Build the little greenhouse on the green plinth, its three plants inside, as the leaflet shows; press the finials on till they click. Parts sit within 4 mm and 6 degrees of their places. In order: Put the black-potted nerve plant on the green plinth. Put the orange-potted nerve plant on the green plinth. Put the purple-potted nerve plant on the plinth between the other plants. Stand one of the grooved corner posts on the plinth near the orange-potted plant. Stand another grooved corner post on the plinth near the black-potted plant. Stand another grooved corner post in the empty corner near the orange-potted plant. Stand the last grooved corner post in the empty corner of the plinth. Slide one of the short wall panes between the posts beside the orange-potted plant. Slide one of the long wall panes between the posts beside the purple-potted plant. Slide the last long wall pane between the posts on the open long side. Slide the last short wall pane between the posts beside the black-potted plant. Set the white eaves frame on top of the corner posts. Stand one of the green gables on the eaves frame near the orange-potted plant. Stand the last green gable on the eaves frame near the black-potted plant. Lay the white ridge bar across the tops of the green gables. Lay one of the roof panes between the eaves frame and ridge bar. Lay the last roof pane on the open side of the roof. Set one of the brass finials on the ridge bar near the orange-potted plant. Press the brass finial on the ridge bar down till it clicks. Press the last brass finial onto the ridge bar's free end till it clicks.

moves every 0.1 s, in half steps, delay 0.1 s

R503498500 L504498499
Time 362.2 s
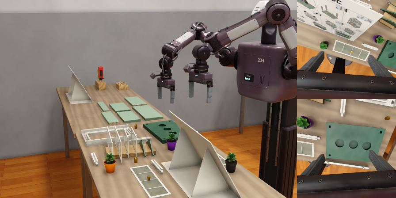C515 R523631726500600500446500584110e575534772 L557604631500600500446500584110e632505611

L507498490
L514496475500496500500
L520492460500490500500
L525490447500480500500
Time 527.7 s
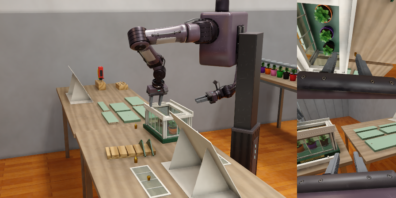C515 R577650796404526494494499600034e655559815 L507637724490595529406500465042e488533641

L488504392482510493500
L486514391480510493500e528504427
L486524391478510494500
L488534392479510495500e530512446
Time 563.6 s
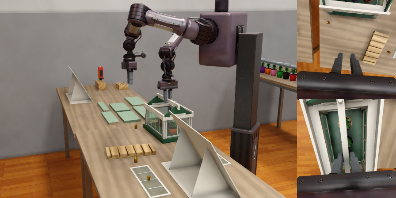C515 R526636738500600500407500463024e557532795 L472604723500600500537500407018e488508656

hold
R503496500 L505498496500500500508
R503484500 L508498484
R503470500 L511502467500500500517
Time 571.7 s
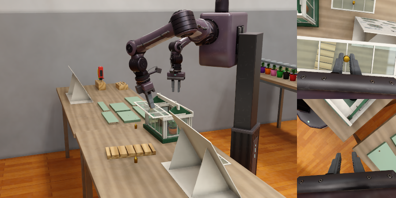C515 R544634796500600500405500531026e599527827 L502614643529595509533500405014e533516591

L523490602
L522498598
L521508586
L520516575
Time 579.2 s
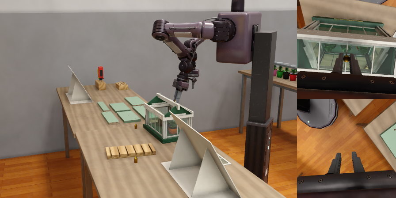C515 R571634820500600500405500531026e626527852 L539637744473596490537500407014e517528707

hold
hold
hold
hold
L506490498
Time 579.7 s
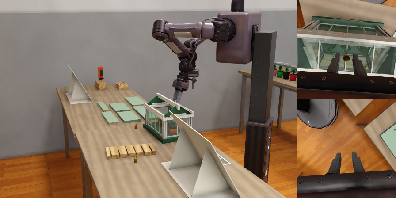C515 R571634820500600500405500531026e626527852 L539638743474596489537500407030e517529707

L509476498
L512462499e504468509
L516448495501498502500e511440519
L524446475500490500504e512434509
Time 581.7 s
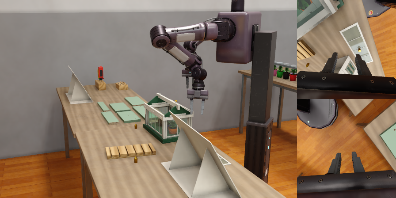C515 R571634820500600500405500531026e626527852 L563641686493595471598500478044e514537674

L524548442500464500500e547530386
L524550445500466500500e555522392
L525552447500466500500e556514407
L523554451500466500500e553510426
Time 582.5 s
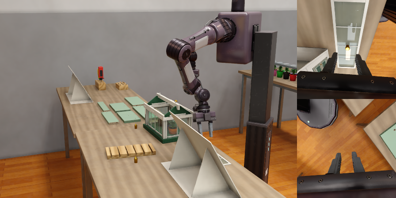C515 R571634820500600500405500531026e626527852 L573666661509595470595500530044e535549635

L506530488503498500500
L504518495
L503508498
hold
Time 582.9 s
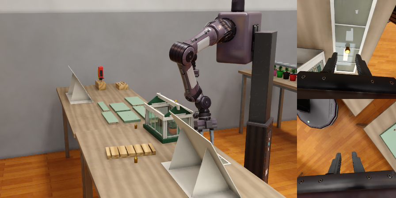C515 R570634820500600500405500531026e626527852 L574672659509595471595500531044e536550635

hold
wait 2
L504498502
hold
L502500503
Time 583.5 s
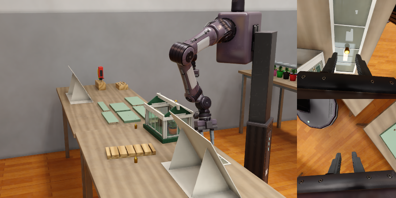C515 R571634820500600500405500531026e626527852 L574672659510595471595500531044e536551635

hold
hold
hold
L504514495
L506528491
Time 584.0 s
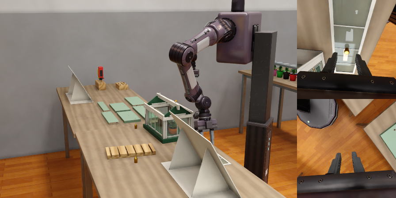C515 R571634820500600500405500531026e626527852 L574673660510595471595500531044e536551635

L507530490
L506528491
L504524492
L502520493
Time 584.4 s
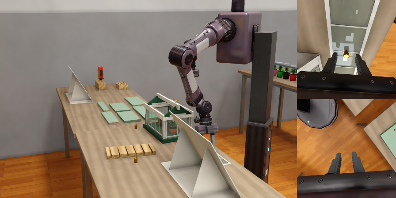C515 R571634820500600500405500531026e626527852 L575680658510595471595500531044e536555638

hold
L503502500
hold
L500500500500500500460
L502498499500500500460
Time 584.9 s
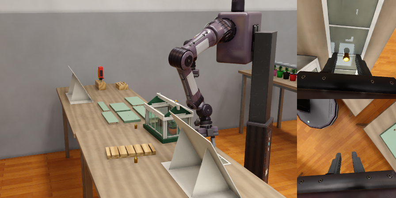C515 R571634820500600500405500531026e626527852 L575682657510595471595500531044e536556638

L502498499500500500460
hold
L500500500500500500460
hold
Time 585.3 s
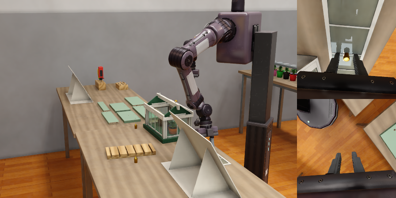C515 R571634820500600500405500531026e626527852 L575682657510595471595500531026e536556638

hold
hold
L503492500
L503480500
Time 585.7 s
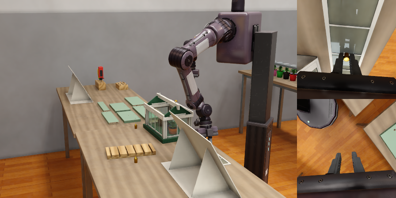C515 R571634820500600500405500531026e626527852 L575682657510595471595500531014e536556638

L504462502
L508444504499498498500
L513428510501498494500
L517412523503500490500
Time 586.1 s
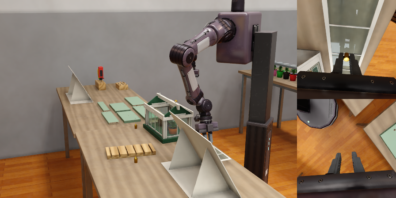C515 R570634820500600500405500531026e626527852 L576672658511595471595499532014e538548632

L521404535503500488500
L522404546505498486500
L520408557505498484500
L516414565505498484500
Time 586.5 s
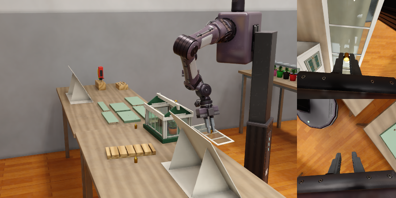C515 R571634820500600500405500531026e625527852 L580651667521595475594488533014e540541628

L509420573505498484500e465502533
L504424579505498484500
L497430584504500485500
L493436588505500484500e449502565
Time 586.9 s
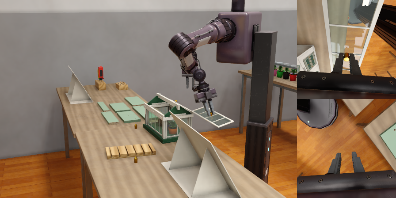C515 R570634820500600500405500531026e625527852 L580633683532592480591476533014e531542637

L486442592505498484500e445482570
L479448593505498484500e447466576
L471456591505498484500e455452570
L462462593507498482500e464456566
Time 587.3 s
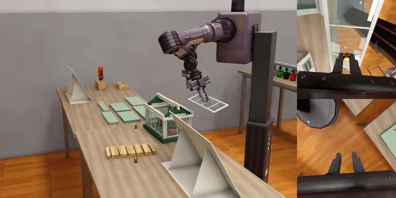C515 R571634820500600500405500531026e626527852 L577622701542589482588465533014e522538649

L452468590508498484500e473468557
L446474585507498485500e477474557
L437480579507498485500e483474557
L427488573507498485500e484482556
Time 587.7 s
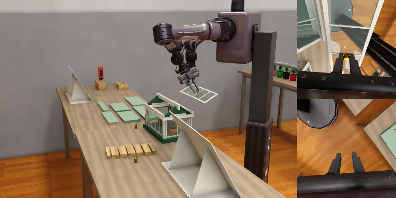C515 R571634820500600500405500531026e626527852 L564615723554583487581451532014e515528665

L419496562506498488500e489486556
L412502550506500491500e490476560
L406508537504500495500e493478565
L399518522e494488562
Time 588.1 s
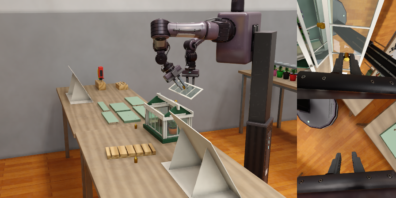C515 R571634820500600500405500531026e626527852 L548614736562578491577443530014e514525675

L401526504
L406530490
L420534479
L437536472
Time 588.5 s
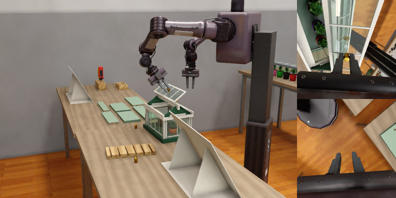C515 R571634820500600500405500531026e626527852 L526619738562578491576442530014e513524687

L458536474
L480534483
L493530490
L501524494
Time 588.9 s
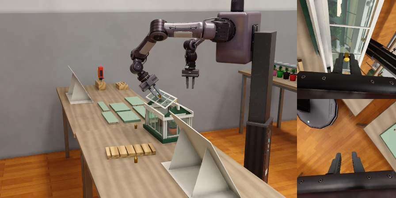C515 R571634820500600500405500531026e626527852 L515629733562578491576443530014e513529693

L503514498
hold
hold
hold
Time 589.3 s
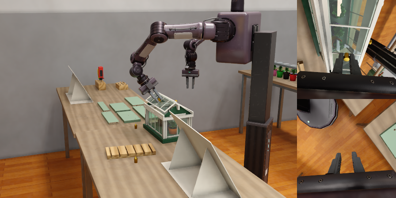C515 R571634820500600500405500531026e626527852 L515631733562578491576443530014e514530693

hold
hold
L503498498
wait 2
L502502496
L504506495
L505508496
L503508498
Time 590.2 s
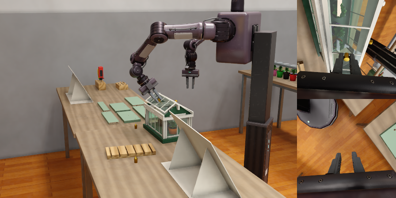C515 R571634820500600500405500531026e626527852 L515632733562578491576443530014e514531693

L503508498
L503508498
L503508498
L503508498
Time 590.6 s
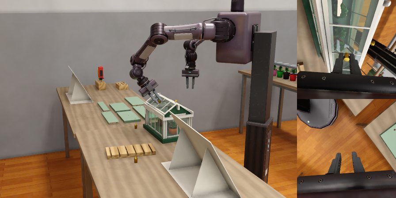C515 R571634820500600500405500531026e626527852 L515635733562578491576443530014e514532694

L502508499
L502508499
hold
hold
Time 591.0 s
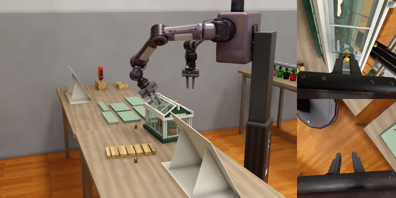C515 R571634820500600500405500531026e626527852 L515637733562578491576443530014e514534695

L502500496500500500500
hold
hold
L503500498500500500516
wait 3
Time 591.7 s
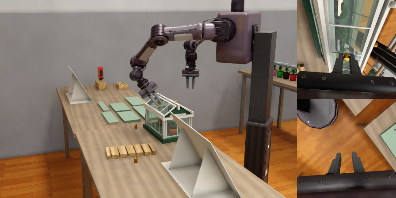C515 R571634820500600500405500531026e626527852 L515637733562578491576443530018e514534695

hold
hold
L502496499
L494486499
L486474501
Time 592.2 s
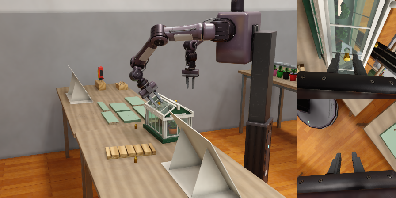C515 R571634820500600500405500531026e626527852 L514637733562578491576443530030e514534696

L484472505
L486474511501500502505
L482478523505500506500
L477486532508502511510
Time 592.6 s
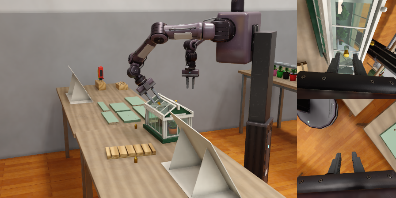C515 R571634820500600500405500531026e626527852 L510631735561579492577443529030e514531698

L460498530512504516500
L442510523515504524505e504496505
L435522516519502529500
L433532510521502529500
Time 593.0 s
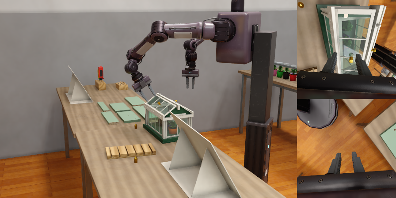C515 R571634820500600500405500531026e626527852 L501631741551586497584451523045e514529698

L438542506521504529500
L442550508521504529500
L452558513521504529500
L463562517521504529500
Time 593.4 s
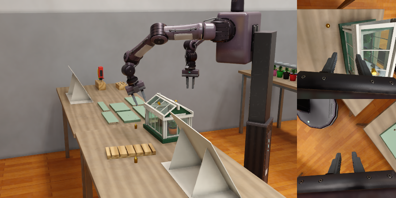C515 R571634820500600500405500531026e626527852 L486640744532594511593467514045e513533692

L474564522521502529500
L482566523521502529500
L491562524522504526500
L498558524519504523500
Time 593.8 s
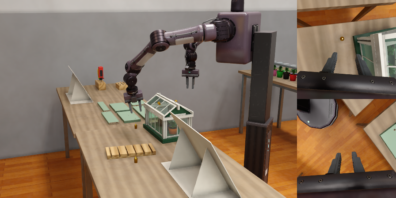C515 R571634820500600500405500531026e626527852 L479655749512596526599486508045e514542686

L501552522514502519500
L501548519510502513500
L502536516506500508500
L504524512
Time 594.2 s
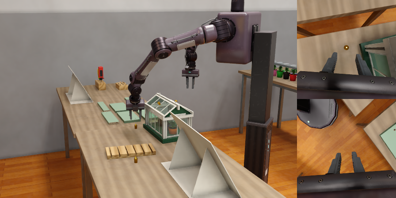C515 R571634820500600500405500531026e626527852 L478667754499593536600499504045e516551685

L504512505
hold
hold
hold
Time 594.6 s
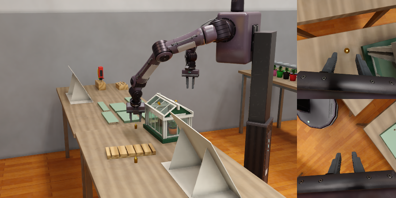C515 R571634820500600500405500531026e626527852 L478671756498593537600500505045e517554687

L504512505
L503524510
L502528513
L501524512500500500500
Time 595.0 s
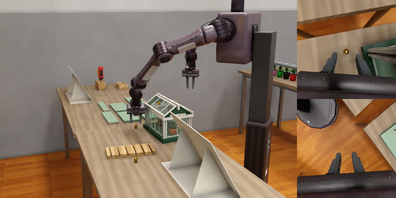C515 R571634820500600500405500531026e626527852 L478675757498593537600500505045e519558692

L503522510
L503522508500500500500
L502518506
L502512503
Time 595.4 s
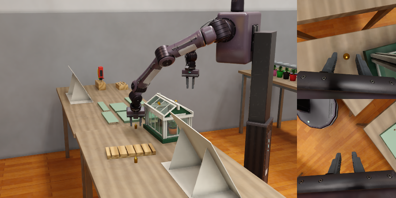C515 R571634820500600500405500531026e626527852 L478680759499593537600500505045e522562696

L503506500
hold
hold
L502496499500500500460
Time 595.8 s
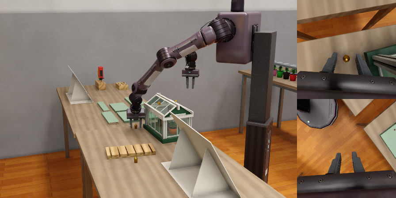C515 R571634820500600500405500531026e626527852 L478682760499593537600500505045e523564698

L502496499500500500460
L503496498500500500460
hold
L503498498500500500463
